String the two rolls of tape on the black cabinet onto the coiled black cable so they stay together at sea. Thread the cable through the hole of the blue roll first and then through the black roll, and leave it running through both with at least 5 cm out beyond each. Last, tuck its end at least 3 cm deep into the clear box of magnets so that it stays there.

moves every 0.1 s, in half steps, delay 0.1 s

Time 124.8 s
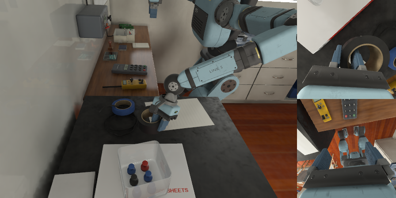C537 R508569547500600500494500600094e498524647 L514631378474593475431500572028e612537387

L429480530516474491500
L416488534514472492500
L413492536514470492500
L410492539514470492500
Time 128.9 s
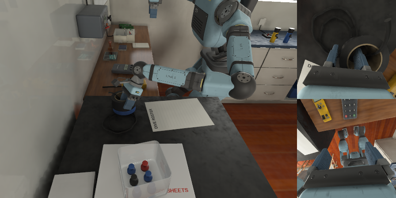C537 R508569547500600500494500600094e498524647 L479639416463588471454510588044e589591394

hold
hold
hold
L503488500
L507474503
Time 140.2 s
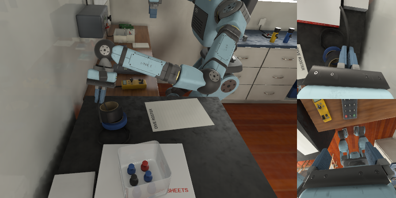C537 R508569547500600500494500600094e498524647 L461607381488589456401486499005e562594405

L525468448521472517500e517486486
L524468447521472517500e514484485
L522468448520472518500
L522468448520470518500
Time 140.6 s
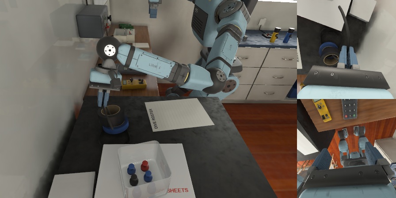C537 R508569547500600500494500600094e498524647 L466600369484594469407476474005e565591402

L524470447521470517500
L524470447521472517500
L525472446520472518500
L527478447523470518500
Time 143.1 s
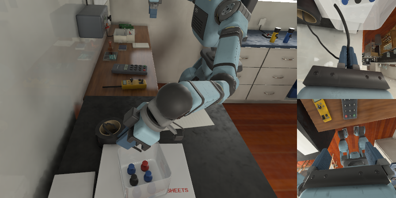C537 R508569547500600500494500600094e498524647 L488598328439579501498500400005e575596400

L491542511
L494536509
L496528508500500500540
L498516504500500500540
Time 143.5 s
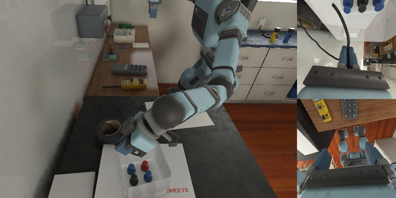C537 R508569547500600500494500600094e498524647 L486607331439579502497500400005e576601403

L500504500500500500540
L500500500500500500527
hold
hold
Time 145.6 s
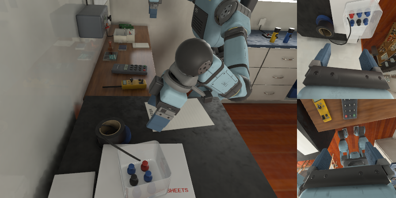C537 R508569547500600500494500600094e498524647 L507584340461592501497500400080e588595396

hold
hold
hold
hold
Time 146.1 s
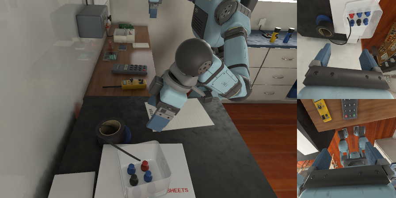C537 R508569547500600500494500600094e498524647 L507584340461592501497500400080e588595396

done
